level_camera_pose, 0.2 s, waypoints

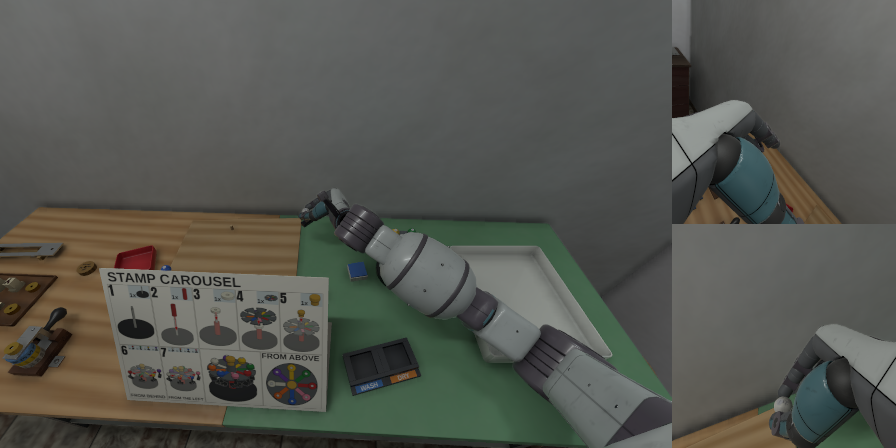R -81 538 593, -76 57 32, 41 3 91, 9, tips 21 36 153, 24 76 155, 9 55 79. L -590 118 233, 42 64 65, 86 -5 -51, 83, tips 21 14 152, 22 -126 154, 8 -54 93. Base. Head -13 45. Camera 677, 0 71 71, 100 0 0
R480635398424557532541503591009t500500500i500500500m500500500 L353530308542564565586495449083t500500500i500500500m500500500 B500500500 E500500

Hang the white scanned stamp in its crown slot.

R492634393425557533543504590000t501509498i502491497 L353530308542564565586495449084i500496498
